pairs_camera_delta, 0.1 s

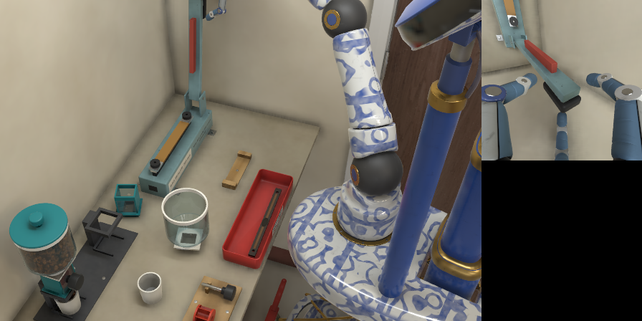R -106 -429 1598, -51 40 76, -48 -87 13, 83, tips 0 -50 147, 43 25 147, -42 25 147. Base. Camera 2022, -1 -71 -71

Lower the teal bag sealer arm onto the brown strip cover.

position x=-12 y=+11 z=+12 rotation rx=+0.1 ry=+0.1 rz=+0.0 grip=+1 thumb thumb_x=+0 thumb_y=+0 thumb_z=+0 index index_x=+0 index_y=+0 index_z=+0 middle middle_x=+0 middle_y=+0 middle_z=+0 | base forward=+0 left=+0 turn_left=+0.0
